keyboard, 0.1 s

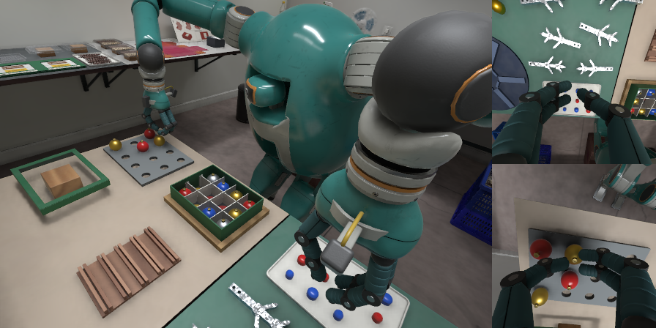R -245 425 743, 1 100 0, 87 -1 -50, 12, tips 0 -15 129, 12 14 131, -12 14 130. L 126 270 165, 0 100 0, -74 0 67, 7, tips 0 13 146, 12 -12 147, -12 -12 146. Base. Camera 478, 6 58 82, 100 -10 0

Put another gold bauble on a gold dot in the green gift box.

R> f2 L> x1
